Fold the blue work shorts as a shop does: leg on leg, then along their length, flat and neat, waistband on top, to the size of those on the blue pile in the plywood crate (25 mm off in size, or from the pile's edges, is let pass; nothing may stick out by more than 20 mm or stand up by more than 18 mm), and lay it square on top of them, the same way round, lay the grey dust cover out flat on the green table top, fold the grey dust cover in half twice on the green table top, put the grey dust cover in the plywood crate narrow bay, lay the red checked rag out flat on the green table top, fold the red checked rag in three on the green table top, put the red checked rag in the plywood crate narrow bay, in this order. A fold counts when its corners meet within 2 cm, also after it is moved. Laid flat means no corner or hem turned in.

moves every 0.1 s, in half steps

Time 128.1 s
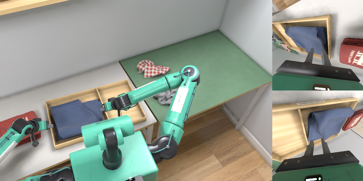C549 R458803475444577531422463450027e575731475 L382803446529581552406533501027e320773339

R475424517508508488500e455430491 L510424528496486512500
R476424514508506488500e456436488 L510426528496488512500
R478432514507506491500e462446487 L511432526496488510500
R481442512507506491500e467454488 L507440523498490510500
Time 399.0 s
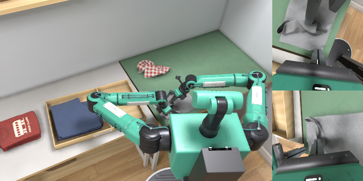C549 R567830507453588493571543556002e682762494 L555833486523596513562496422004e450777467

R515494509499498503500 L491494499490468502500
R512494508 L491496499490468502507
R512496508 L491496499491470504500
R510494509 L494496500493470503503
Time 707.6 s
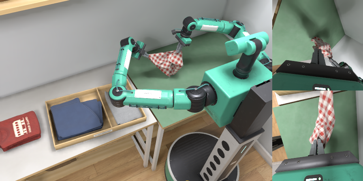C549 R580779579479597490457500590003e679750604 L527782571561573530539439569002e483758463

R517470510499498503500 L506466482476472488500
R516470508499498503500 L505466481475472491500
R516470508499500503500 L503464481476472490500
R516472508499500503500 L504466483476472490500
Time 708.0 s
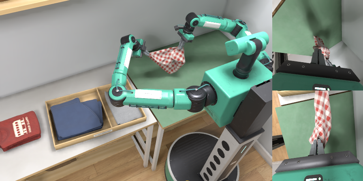C549 R583773581477597489456500590003e682748604 L527775567561573530518450585002e483755461

R516470508499500503500 L506466482476472488500
R516470506499500503500 L506466482476472488500
R514470507499500503500 L506466482476472490500
R514470507499500503500 L506466482476472490500
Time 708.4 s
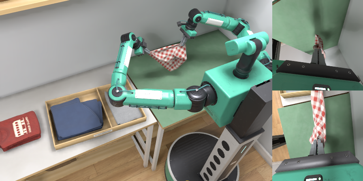C549 R586768583475596488457500590003e685746604 L528769564561574529496465594002e482752458

R515470509499500503500 L506466482476472490500
R515470509499500503500 L506466482476472490500
R514468507 L506466482476472490500e501478493
R513468505499500503500 L504466483476472490500
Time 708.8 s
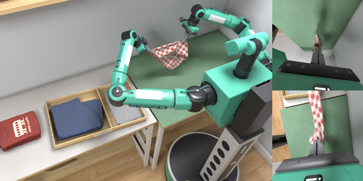C549 R588762585474596488457500590003e687744605 L529762560560574529475483595002e482748456

R512472504 L504468483478474489500
R510474504499500503500e506486500 L505472487481478491500
R508480503 L506480489484484494500
R506486504 L503486492490488496500
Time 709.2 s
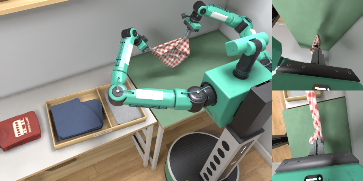C549 R590757586472595487457500590003e689742604 L529757558561574529460497592002e482745455

R505494502 L503492497
hold
hold
hold
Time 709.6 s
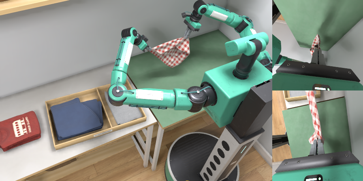C549 R590756586472595487457500590003e689742604 L529756557561574529457500590002e482745454

hold
hold
hold
hold
hold
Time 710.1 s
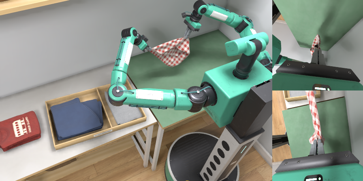C549 R590756586472595487457500590003e689742604 L529756557561574529457500590002e482745454

hold
hold
hold
hold
R504498498500500500509
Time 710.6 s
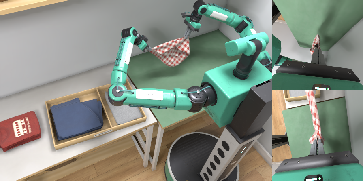C549 R590756586472595487457500590003e689742604 L529756557561574529457500590002e482745454

R506498500
R510498502500500500509
R512498504
R515498505
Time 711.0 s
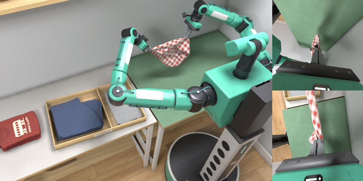C549 R591756587472595487457500590004e690742605 L529756557561574529457500590002e482745454

R517498504
R517498504
R515498505
R515498505
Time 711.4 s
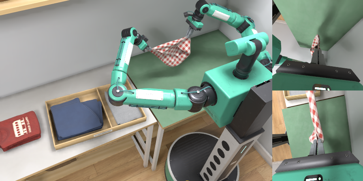C549 R594756588472595487457500590004e693742605 L529756557561574529457500590002e482745454

R515498505 L503498497498498501500
R517498504
R517498504
R516498506 L502498499
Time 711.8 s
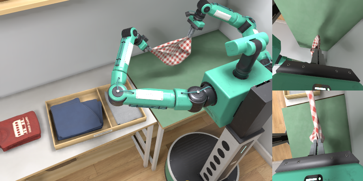C549 R596756589472595487457500590004e695743605 L529756557560574529456500590002e482745454

R515498505
hold
R506498500
R504498500
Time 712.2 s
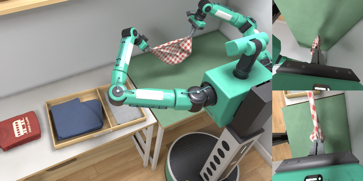C549 R598756590472595487457500590005e696743605 L529756557561574529456500590002e482745454

hold
hold
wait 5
R507498501500500500509
R512498504
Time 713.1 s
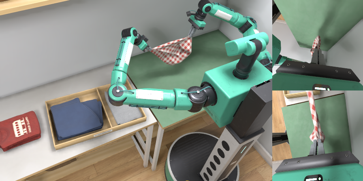C549 R598756590472595487457500590005e697743605 L529756557561574529456500590002e482745454

R515498505
R515498505
R515498505
R514498503
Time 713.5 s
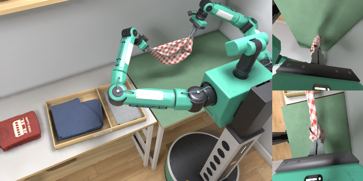C549 R600756591472595487457500590004e699744605 L529756557560574529456500590002e482745454

R514498503
R514498503
R515498505
R512498504
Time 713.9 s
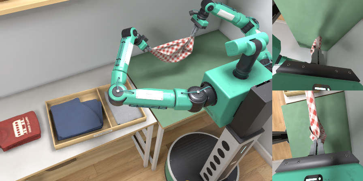C549 R603756592472595487457500590004e701744605 L529756557560574529456500590002e482745454

R510498502
hold
hold
hold
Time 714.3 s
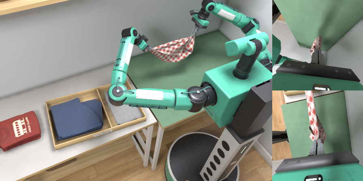C549 R604756593472595487457500590004e702744605 L529756557560574529456500590002e482745454

hold
hold
hold
hold
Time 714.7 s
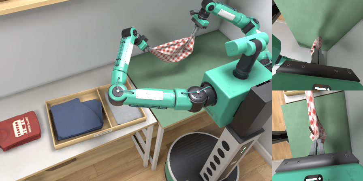C549 R604756593472595487457500590004e702744605 L529756557560574529456500590002e482745454

hold
hold
hold
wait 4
R506494500500500504500
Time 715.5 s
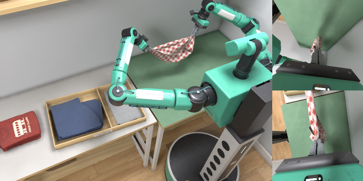C549 R604756593472595487457500590004e702744605 L529756557560574529456500590002e482745454

R510490502497500508500
R512490504495500509500
R512490504495500509500
R512488502497500508500
